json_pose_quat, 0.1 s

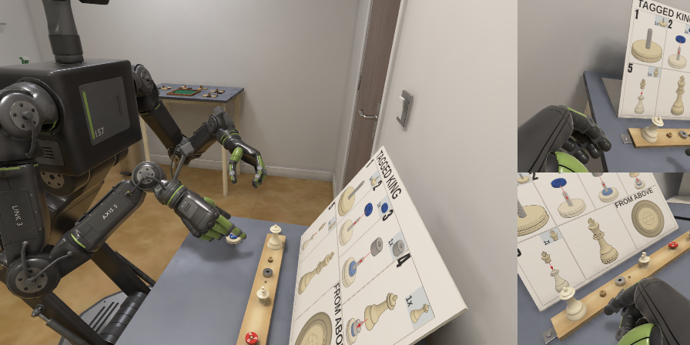R 457 -99 56, 59 49 -64, 64 -77 0, 50, tips 14 3 126, 14 92 127, 6 44 75, -10 40 66, -21 39 59. L 447 59 97, 7 -78 -62, -100 -9 0, 42, tips 15 -19 124, 21 -75 125, 4 -75 125, -12 -76 122, -28 -78 109. Base. Camera 627 -681 481, -17 89 -43, 98 20 2
{"right": {"position": [0.457, -0.099, 0.056], "rotation": [0.143, -0.853, -0.306, -0.398], "gripper": 0.050, "thumb": [0.014, 0.003, 0.126], "index": [0.014, 0.092, 0.127], "middle": [0.006, 0.044, 0.075], "ring": [-0.010, 0.040, 0.066], "little": [-0.021, 0.039, 0.059]}, "left": {"position": [0.447, 0.059, 0.097], "rotation": [0.297, 0.663, -0.607, 0.322], "gripper": 0.042, "thumb": [0.015, -0.019, 0.124], "index": [0.021, -0.075, 0.125], "middle": [0.004, -0.075, 0.125], "ring": [-0.012, -0.076, 0.122], "little": [-0.028, -0.078, 0.109]}, "base": [0.000, 0.000, 0.000]}

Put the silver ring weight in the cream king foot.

{"right": {"gripper": 0.071, "thumb": [0.015, -0.012, 0.124], "index": [0.015, 0.105, 0.124], "middle": [0.006, 0.043, 0.074], "ring": [-0.010, 0.040, 0.065]}, "left": {"thumb": [0.015, -0.018, 0.124], "index": [0.021, -0.076, 0.125], "ring": [-0.012, -0.077, 0.122], "little": [-0.028, -0.077, 0.109]}}
